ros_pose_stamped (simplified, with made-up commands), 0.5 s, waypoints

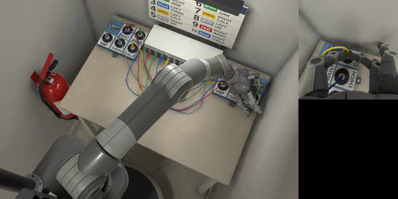R 771 -350 79, 25 -67 -70, -94 -34 -1, 3, tips 0 -15 159, 30 94 177, 0 11 161, -30 94 177. Base. Camera 61 -271 1470, 29 21 -93, 52 -85 -3
pose: {position: {x: 0.7711, y: -0.3501, z: 0.0790}, orientation: {x: 0.755, y: -0.531, z: 0.318, w: 0.219}}
gripper: {position: 0.0035}
thumb: {thumb_x: 0.0000, thumb_y: -0.0153, thumb_z: 0.1595}
index: {index_x: 0.0303, index_y: 0.0940, index_z: 0.1769}
middle: {middle_x: 0.0000, middle_y: 0.0115, middle_z: 0.1610}
ring: {ring_x: -0.0303, ring_y: 0.0939, ring_z: 0.1771}
base: {forward: 0.0000, left: 0.0000, turn_left: 0.000}

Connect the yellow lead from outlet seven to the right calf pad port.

pose: {position: {x: 0.7701, y: -0.3490, z: 0.0706}, orientation: {x: 0.747, y: -0.529, z: 0.336, w: 0.223}}
gripper: {position: 0.0000}
thumb: {thumb_x: 0.0000, thumb_y: -0.0054, thumb_z: 0.1534}
index: {index_x: 0.0303, index_y: 0.0931, index_z: 0.1769}
middle: {middle_x: 0.0000, middle_y: -0.0016, middle_z: 0.1529}
ring: {ring_x: -0.0303, ring_y: 0.0939, ring_z: 0.1772}
